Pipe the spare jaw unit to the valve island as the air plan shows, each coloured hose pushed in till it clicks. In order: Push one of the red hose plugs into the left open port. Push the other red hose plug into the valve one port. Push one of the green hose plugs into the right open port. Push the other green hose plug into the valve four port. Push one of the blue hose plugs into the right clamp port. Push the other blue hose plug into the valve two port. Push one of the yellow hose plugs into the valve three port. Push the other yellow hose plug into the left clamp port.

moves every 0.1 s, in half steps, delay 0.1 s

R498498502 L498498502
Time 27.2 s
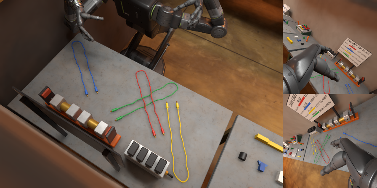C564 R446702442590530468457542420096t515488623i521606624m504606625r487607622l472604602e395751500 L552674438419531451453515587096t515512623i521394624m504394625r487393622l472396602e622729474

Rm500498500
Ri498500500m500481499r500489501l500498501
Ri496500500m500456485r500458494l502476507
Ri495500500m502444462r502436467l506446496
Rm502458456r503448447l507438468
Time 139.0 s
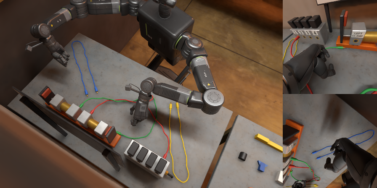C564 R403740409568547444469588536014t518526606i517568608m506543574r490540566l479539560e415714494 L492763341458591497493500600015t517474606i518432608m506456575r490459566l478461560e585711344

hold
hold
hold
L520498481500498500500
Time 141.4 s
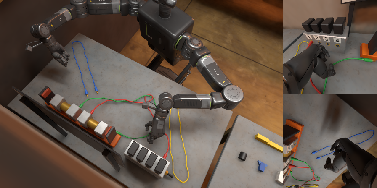C564 R403740409568547444469588536014t518526606i517568608m506543574r490540566l479539560e415714494 L513762318458590495487500599015t517474606i518432608m506456575r490459566l478461560e609715351

L471544498500500498500e463500484
L477538499
L488530501
L497528503
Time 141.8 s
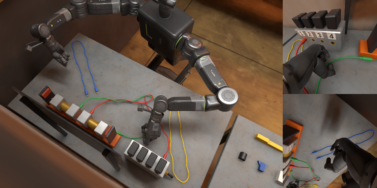C564 R403740409568547444469588536014t518526606i517568608m506543574r490540566l479539560e415714494 L507771318459591495487500599015t517474606i518432608m506456575r490459566l478461560e603715348

L495514513498506500500
L489504525498516500500
L485498532500520500500
L485498532500520500500
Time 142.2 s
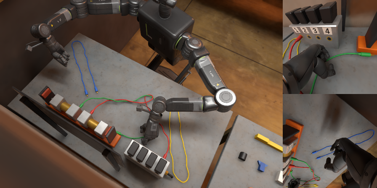C564 R403740409568547444469588536014t518526606i517568608m506543574r490540566l479539560e415714494 L506774321458591497494501600015t517474606i518432608m506456575r490459566l478461560e603716348

L483498533500522500500
L483498533500522500500
L480496531500522500500
L478498532500522500500
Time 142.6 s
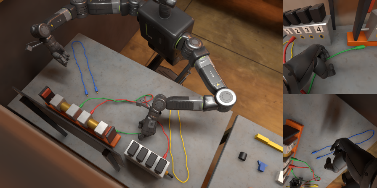C564 R403740409568547444469588536014t518526606i517568608m506543574r490540566l479539560e415714494 L502774327458591503509501600015t517474606i518432608m506456575r490459566l478461560e603716348

L478498530500520500500
L478498530500520500500
L476498528500518500500
L473498525500516500500i499500499
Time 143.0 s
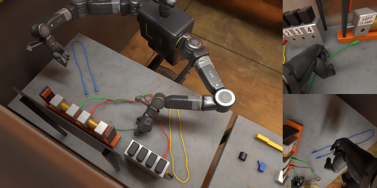C564 R403740409568547444469588536014t518526606i517568608m506543574r490540566l479539560e415714494 L497774333459591509523501597015t517474606i518432608m506456575r490459566l478461560e600716348

L473498516500512500500e480492492
L475498508500508502500e476488493
L484496502500504502500e483492496
L492496502500502500500e491500498
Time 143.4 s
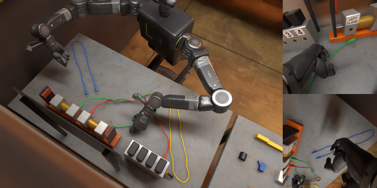C564 R403740409568547444469588536014t518526606i517568608m506543574r490540566l479539560e415714494 L492774336460591513531500595015t517474606i517432607m506456575r490459566l478461560e596715346

L498496500500502500500
L500498502
hold
hold
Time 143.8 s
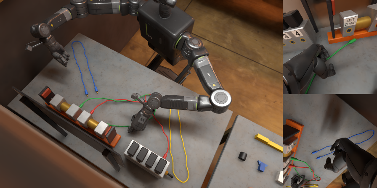C564 R403740409568547444469588536014t518526606i517568608m506543574r490540566l479539560e415714494 L491774336460591513532500595015t517474606i517432607m506456575r490459566l478461560e596715346

L500498500500494500500i500500501
L500500498500488500500
L500500498500482500500
L500500498500480500500
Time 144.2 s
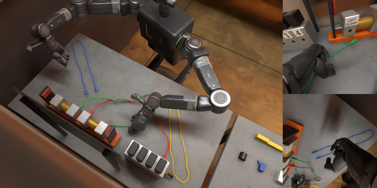C564 R403740409568547444469588536014t518526606i517568608m506543574r490540566l479539560e415714494 L491774335459591511527500596015t517474606i517432608m506456575r490459566l478461560e595715346

L500500498500482500500
L500500498500486500500
L500500500500492500500
hold
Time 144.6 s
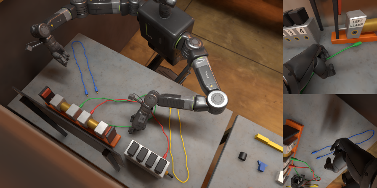C564 R403740409568547444469588536014t518526606i517568608m506543574r490540566l479539560e415714494 L491774335458591506515500599015t517474606i517432608m506456575r490459566l478461560e592716345

Li500499499
Lt500497500i500503500
Lt500495500i500505500
hold
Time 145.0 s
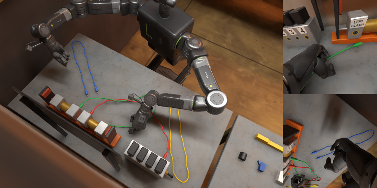C564 R403740409568547444469588536014t518526606i517568608m506543574r490540566l479539560e415714494 L491774335458591506515500599012t518472606i517434608m506456575r490459566l478461560e592716345

Li501505500
Li501505500
Lt500499500i501505500
Lt499498500i500505500
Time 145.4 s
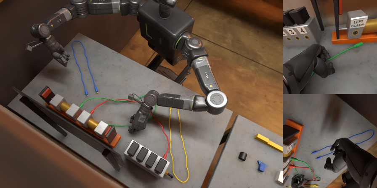C564 R403740409568547444469588536014t518526606i517568608m506543574r490540566l479539560e415714494 L491774335458591506515500599006t518469606i518440608m506456575r490459566l478461560e592716345

Lt499497500i500505500
Lt499496500i500505500
Lt500496500i501505500
Li501505500
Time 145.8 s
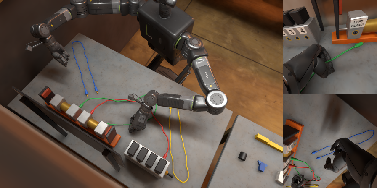C564 R403740409568547444469588536014t518526606i517568608m506543574r490540566l479539560e415714494 L491774335458591506515500599000t517465606i519445608m506457574r490459566l478461560e592716345

Lt500497500i501505499
Lt500497500i500505499
Lt500496500i500505498
Lt500499500i500501499
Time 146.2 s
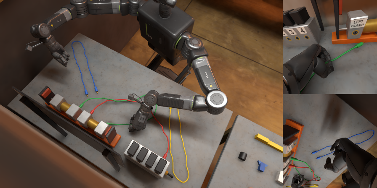C564 R403740409568547444469588536014t518526606i517568608m506543574r490540566l479539560e415714494 L491774335458591506515500599000t517464607i519448609m506456574r490459566l478461560e592716345

Lt501491495i502510494m500500498r500500499l501500499
Lt502482489i504518487m500500497r500500497l501500497
Lt504476483i506523480m500500497
L502500502m500500497r500500497l501500497
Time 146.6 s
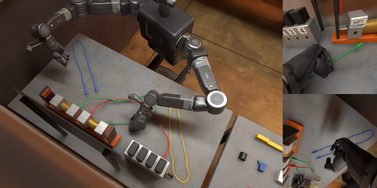C564 R403740409568547444469588536014t518526606i517568608m506543574r490540566l479539560e415714494 L491774335458591506515500599000t517463606i519449608m506456572r490460564l479461558e592716345

L509498502500510500500t504476483m500500497r500500497l501500497
L515494505500520500500m500500497
L524490505500532500500t504476482i506523480m500500497r500500497l500500498
L528484506498538500500t504477484i506522482m500500497r500499497l500500498
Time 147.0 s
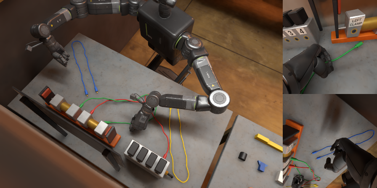C564 R403740409568547444469588536014t518526606i517568608m506543574r490540566l479539560e415714494 L493774335460591512527500596000t517463607i519448609m506456568r490460561l479461555e597716347

L530482505498540500500t503481487i505519485m500500497l500500498
L528484506500540502500t502484490i504515488m500500497r500499497l500499498
L524490505500542500500t502487492i503513490m500500497l500499498
L521494503500542500500m500500497r500499498
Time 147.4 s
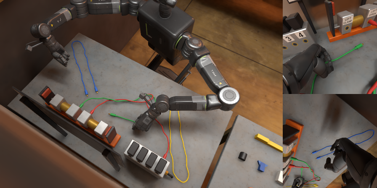C564 R403740409568547444469588536014t518526606i517568608m506543574r490540566l479539560e415714494 L499771337465591522553500585000t517463607i519449609m506456565r490459557l479460552e608715351

L517498504500542500500m500499498l500499499
L517500504500540500500t502485491i503514489r500499499
L515500505500538500500t502486492i503513490r499499499l500499499
L513502503500532500500
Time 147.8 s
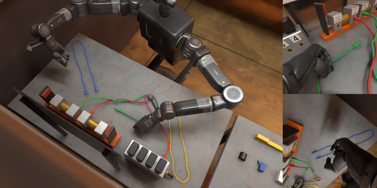C564 R403740409568547444469588536014t518526606i517568608m506543574r490540566l479539560e415714494 L503772338472591532574500567000t518463607i519449609m506455563r490458556l478459551e611716352

L509506502500522500500l500499500
L505510503r500499500
L503510503500504500500
hold
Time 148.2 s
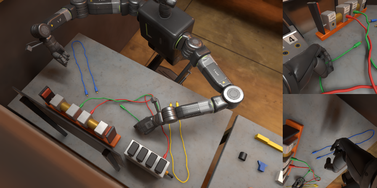C564 R403740409568547444469588536014t518526606i517568608m506543574r490540566l479539560e415714494 L504774338475591534581500559000t518463607i519449609m506455563r490457556l478458551e611716352

L500500502
hold
hold
Lt501488493i502511491m500500501r500500501
L500498502498502500500t501497497i501500496m500501505r500501502l501502503
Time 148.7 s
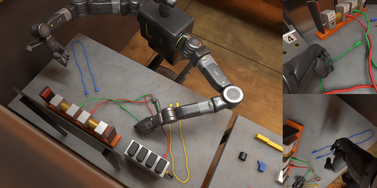C564 R403740409568547444469588536014t518526606i517568608m506543574r490540566l479539560e415714494 L504774338475591534581500559000t518463607i519449609m506455563r490457556l478458551e611716352

Lt500507500i499488498m500501510r500501505l501502506
L500498502500500500500t499511501i497484499m500500508r500502505l501502507
Lt499513502i497484500m500500506
Lt499507501i498493501m500500503r500500502l500501504
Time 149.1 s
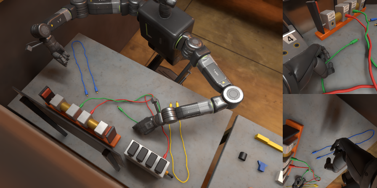C564 R403740409568547444469588536014t518526606i517568608m506543574r490540566l479539560e415714494 L504774338476591534581500558013t517473607i517433608m506456572r490459562l479461558e611716352

Lt500502499r500500502l500500502
Li500501500r500500502
Lr500500502
Lr500500502
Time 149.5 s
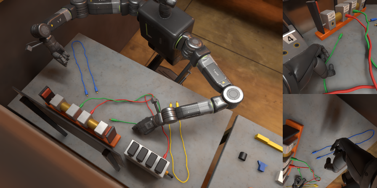C564 R403740409568547444469588536014t518526606i517568608m506543574r490540566l479539560e415714494 L504774338476591534581500558016t517475606i517432608m506456574r490459564l478461560e611716352

Li500501500
Lr500501501
Lr500501501
hold
L501498504500492500500
L499498504500482500500
L499498506500472500500
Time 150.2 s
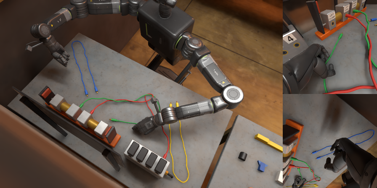C564 R403740409568547444469588536014t518526606i517568608m506543574r490540566l479539560e415714494 L504774338474591534579500561015t517474606i517432608m506456574r490460566l478461560e612716353

L497498507500466500500e500496500
L495498507500464500500
L493496506500464500500
L495498507500464500500
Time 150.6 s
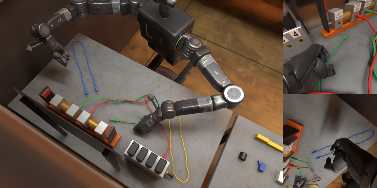C564 R403740409568547444469588536014t518526606i517568608m506543574r490540566l479539560e415714494 L503774339467591527563500578015t517475606i517432608m506456574r490460566l478461560e611716352

L495498507500462500500
L495496505498462500500
L495498505500462500500
L495498507500464502500e470494486
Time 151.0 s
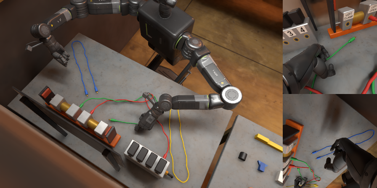C564 R403740409568547444469588536014t518526606i517568608m506543574r490540566l479539560e415714494 L502774339462591517540500592015t517475606i517432608m506456574r490460566l478461560e608717351

L495498505500466502500
L495498503500470500500
L494500501500478500500
L498500498498488500500
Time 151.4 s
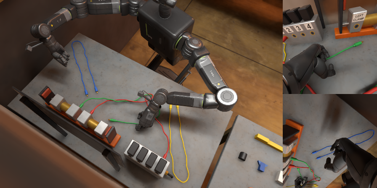C564 R403740409568547444469588536014t518526606i517568608m506543574r490540566l479539560e415714494 L500774339458591508518500598015t517475606i517432608m506456574r490460566l478461560e602716348

hold
hold
Lt500497500i500503500
Lt500495500i501505500
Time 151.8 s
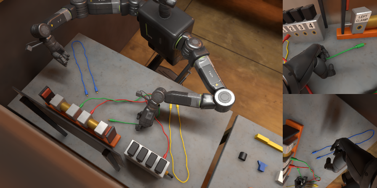C564 R403740409568547444469588536014t518526606i517568608m506543574r490540566l479539560e415714494 L500774339458590506515501599015t518474606i517433608m506456574r490460566l478461560e601716348

hold
Li501505500
Lt500498500i501505500
Li500505500
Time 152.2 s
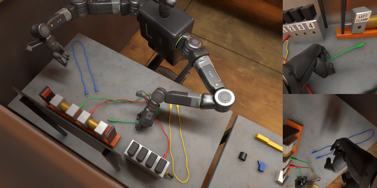C564 R403740409568547444469588536014t518526606i517568608m506543574r490540566l479539560e415714494 L500774339458591506515501599007t518470606i518439608m507456574r490460566l478461560e601716348

Lt499498501i500505500
Lt499497501i500505500
Lt500496500i501505500
Lt500496500i501506500
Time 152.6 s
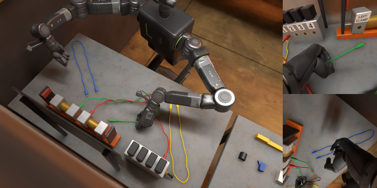C564 R403740409568547444469588536014t518526606i517568608m506543574r490540566l479539560e415714494 L500774339458591506515501599001t518467607i519444608m507456574r490460566l478461560e601716348

Lt500496500i501506499
Li501505499
Lt500497500i501505498
Lt500496500
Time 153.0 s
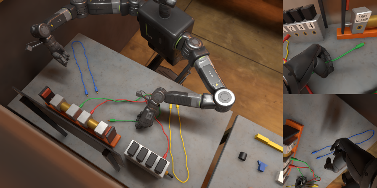C564 R403740409568547444469588536014t518526606i517568608m506543574r490540566l479539560e415714494 L500774339458591506515501599000t518464607i520448609m507456574r490460566l478461560e601716348

Lt500500499i500502498
Lt500490494i501510492m500500499r500500499l501500499
Lt502481488i504518485m500500497r500500497l501500497
Lt503475483i505523480
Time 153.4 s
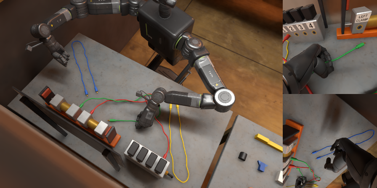C564 R403740409568547444469588536014t518526606i517568608m506543574r490540566l479539560e415714494 L500774339458591506515501599000t518463606i520448608m507456573r490460565l479461559e601716348

L502498500m500500497r500500497
L515496486500498500500m500500497r500500497l501500498
L530492469m500500497l501500498
L540488458500498500500t504475482i506523479m500500497r500500497l500500498
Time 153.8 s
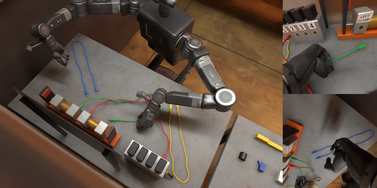C564 R403740409568547444469588536014t518526606i517568608m506543574r490540566l479539560e415714494 L503774336458591505514501599000t518463607i519449609m507456569r490460561l479461556e604716349

L541488456500498500500t503478485i505521483m500500497r500500497l500500498
L537492457t502482489i504517487m500500497l500500498
L534496459500498500500t501487492i503514490m500500497r500499497l500499498
L532498462500498500500i503513490m500500497l500499498
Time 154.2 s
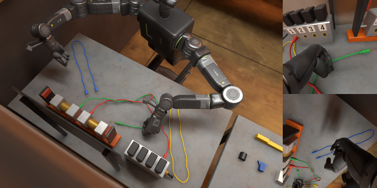C564 R403740409568547444469588536014t518526606i517568608m506543574r490540566l479539560e415714494 L510773326458591505513500599000t518463607i519449609m507456565r490460558l479460553e612717353

L532500462500498500500l500499498
L531502464m500499498r500499499
L528502469500498500500l500499499
L518500480r499498499
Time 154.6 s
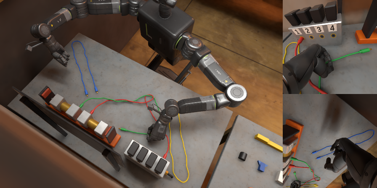C564 R403740409568547444469588536014t518526606i517568608m506543574r490540566l479539560e415714494 L517773319458591505512500599000t518463607i519448609m507455563r490459556l478459551e617717356

L508498492
hold
hold
hold
Lt501489493i502511491m500500501r500500501
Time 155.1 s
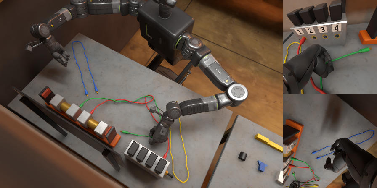C564 R403740409568547444469588536014t518526606i517568608m506543574r490540566l479539560e415714494 L518774317458591505512500599000t518463607i519448609m507455562r490457556l478458551e618718356

Lt500497497i500500496m500500504r500500503l501502502
Lt499507500i498488498m500501509r500502508l501502505
Lt499511501i498484499m499500508r500501506l501502508
Lt499513502i498485500m499501508
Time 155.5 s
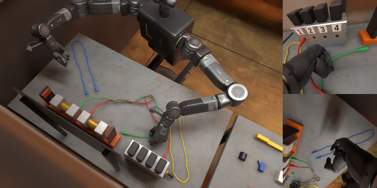C564 R403740409568547444469588536014t518526606i517568608m506543574r490540566l479539560e415714494 L518774318458591505512500599006t517468607i518439607m507456570r490459562l479461556e618718356

Lt500507501i499493501m500501504r500500502
Lt500502499m500500502r500500502
Lm500500501
L500490500r500500502
L500478500r500501501
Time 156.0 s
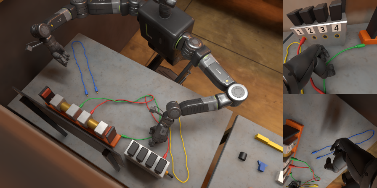C564 R403740409568547444469588536014t518526606i517568608m506543574r490540566l479539560e415714494 L518774318458591505512500599015t517475606i517432608m506457574r490459565l479461559e618718356

L498468500r500501501
L495466503500498500500
L480472511500494500500
L460480521500490500500e457484475
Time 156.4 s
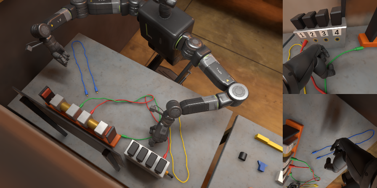C564 R403740409568547444469588536014t518526606i517568608m506543574r490540566l479539560e415714494 L517768317458591504510500599015t517474606i517432608m506457574r490460566l479461559e617717355

L441488530500486500500
L432488534498482500500
L431492538500480500500
L431490538500480500500
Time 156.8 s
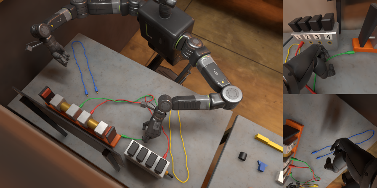C564 R403740409568547444469588536014t518526606i517568608m506543574r490540566l479539560e415714494 L505766323458591500500500600015t517474606i517432608m506457574r490460566l479461559e602713348

L431492530500482500500
L431492514500482500500
L436492500500484500500
L445492492500486500500
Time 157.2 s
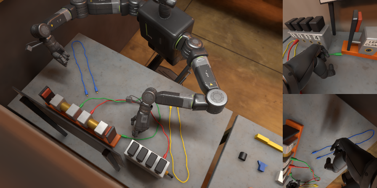C564 R403740409568547444469588536014t518526606i517568608m506543574r490540566l479539560e415714494 L490765327458591494486500599015t517474606i517432608m506457574r490460566l479461559e583711344

L461494490500490500500e444492496
L480496494500494500500e467494499
L496496499e488496501
L500496500
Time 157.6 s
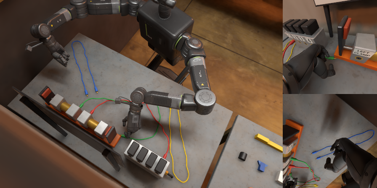C564 R403740409568547444469588536014t518526606i517568608m506543574r490540566l479539560e415714494 L483764325459591492480500598015t517474606i517432608m506457574r490460566l479461559e576710344

hold
hold
hold
hold
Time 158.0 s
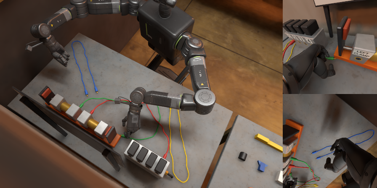C564 R403740409568547444469588536014t518526606i517568608m506543574r490540566l479539560e415714494 L483764325459591492480500598015t517474606i517432608m506457574r490460566l479461559e576710344

hold
hold
L502498502
hold
L504498499
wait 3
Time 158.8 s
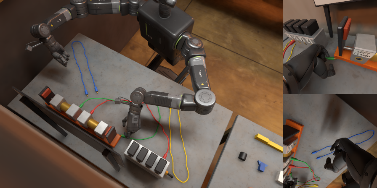C564 R403740409568547444469588536014t518526606i517568608m506543574r490540566l479539560e415714494 L483764325459591492480500598015t517474606i517432608m506457574r490460566l479461559e576710344

L499506486499502496500
L498514472500506492500
L498522472502506489500
L498522480502504491500
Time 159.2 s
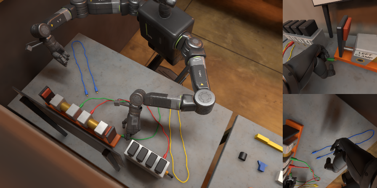C564 R403740409568547444469588536014t518526606i517568608m506543574r490540566l479539560e415714494 L483766321462592493483500599015t517474606i517432608m506457574r490460566l479461559e575711343

L498522490
L499522496
L502522498
L502520500498502500500
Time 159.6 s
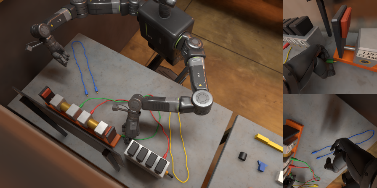C564 R403740409568547444469588536014t518526606i517568608m506543574r490540566l479539560e415714494 L483771319465593494484500599015t517474606i517432608m506457574r490460566l479461559e574713343

L505512505498508502500
L509504512501516504500
L515498519501522504500
L517498523499526504500
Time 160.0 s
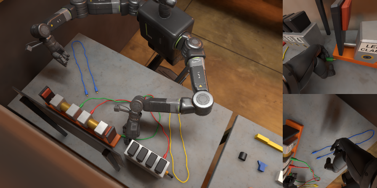C564 R403740409568547444469588536014t518526606i517568608m506543574r490540566l479539560e415714494 L484774320463593497492500600015t517474606i517432608m506457574r490460566l479461559e578714343

L518498525499528504500
L518498525501528506500
L516498523501526506500
L515498521501526504500
